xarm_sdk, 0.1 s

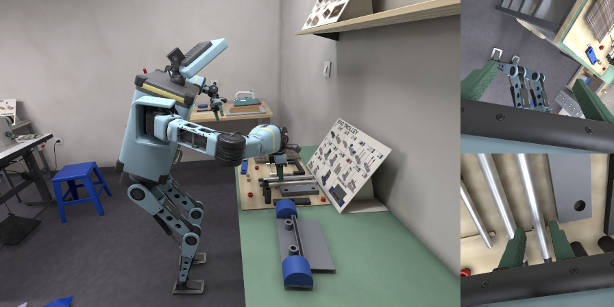R 554 -210 847, 8 0 -100, -1 -100 0, 34. L 276 481 958, 20 -55 -81, 29 -76 58, 110. Base. Camera 333 -1171 1403, 0 91 -40, 100 -3 -7
right.set_servo_cartesian([554.4, -209.7, 846.9, -179.8, -4.4, -0.8])
right.set_gripper_position(264)
left.set_servo_cartesian([275.5, 481.1, 957.6, 144.3, 0.4, 20.6])
left.set_gripper_position(850)
base.move(0.0, 0.0, 0.0)

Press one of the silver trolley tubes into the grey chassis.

right.set_servo_cartesian([556.1, -210.9, 830.1, -179.8, -4.3, -0.9])
base.move(-0.1, 0.2, 0.0)
